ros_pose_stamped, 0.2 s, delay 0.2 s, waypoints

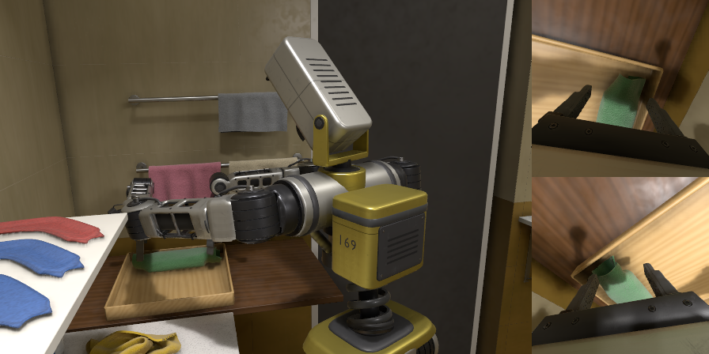R 505 100 87, 14 7 -99, -69 72 -5, 79. L 623 301 88, 18 6 -98, 91 -39 14, 97. Base. Camera -545 582 571, 82 -53 -23, -55 -83 -3
right_pose: {position: {x: 0.5050, y: 0.0997, z: 0.0875}, orientation: {x: -0.374, y: 0.924, z: 0.005, w: 0.080}}
right_gripper: {position: 0.0791}
left_pose: {position: {x: 0.6225, y: 0.3009, z: 0.0879}, orientation: {x: 0.829, y: 0.552, z: 0.089, w: 0.025}}
left_gripper: {position: 0.0972}
base: {forward: 0.0000, left: 0.0000, turn_left: 0.000}

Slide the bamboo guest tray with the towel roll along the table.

right_pose: {position: {x: 0.4877, y: 0.0965, z: 0.0875}, orientation: {x: -0.237, y: 0.970, z: 0.017, w: 0.057}}
right_gripper: {position: 0.0711}
left_pose: {position: {x: 0.6226, y: 0.3008, z: 0.0883}, orientation: {x: 0.829, y: 0.553, z: 0.085, w: 0.022}}
base: {forward: -0.0004, left: 0.0002, turn_left: 0.000}
